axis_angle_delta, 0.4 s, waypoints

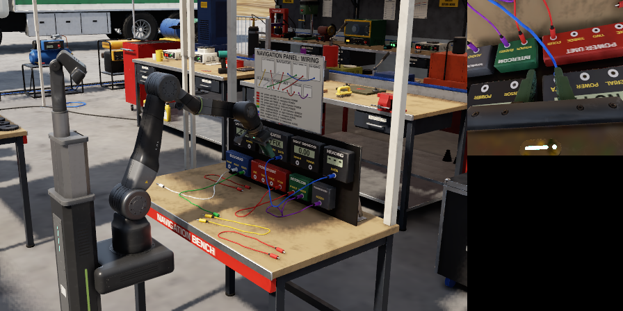R 678 -50 227, 52 -5 -85, 9 100 0, 28. Base. Camera -794 -1802 878, 57 77 -28, 81 -59 0

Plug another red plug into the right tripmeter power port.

position: -10.7 -11.3 -3.6; rotation: 0.00 0.03 -1.00 22.4
